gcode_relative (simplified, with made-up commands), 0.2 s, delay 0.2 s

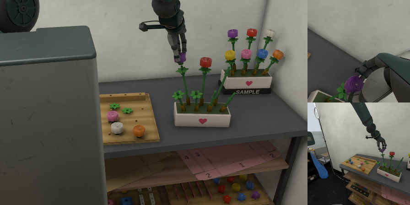R 527 -451 252, -5 -19 -98, 85 -52 6, 33, tips 15 22 124, 24 70 125, 6 70 125. Base. Camera -433 -96 669, 83 -23 -51, -26 -97 2

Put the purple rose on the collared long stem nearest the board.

G91 G1 X0.0 Y-0.1 Z-1.1 A0.0 B0.0 C0.0 S18.4
